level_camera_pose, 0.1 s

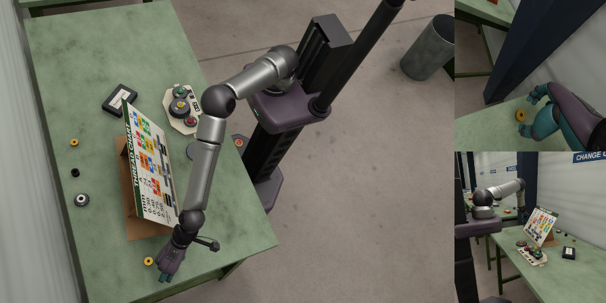R 47 1284 234, 0 100 1, -47 1 -88, 51, tips 15 14 125, 23 80 126, 6 80 126, -10 40 66, -21 39 60. Base. Camera 1335, 16 87 46, 98 -18 0
R512821309500600501453501412051t500500500i500500500m500500500r500500500l500500500 B500500500

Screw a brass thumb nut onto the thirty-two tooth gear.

R512823309500600501453501412044t500505500i500495500m500494500l501500499
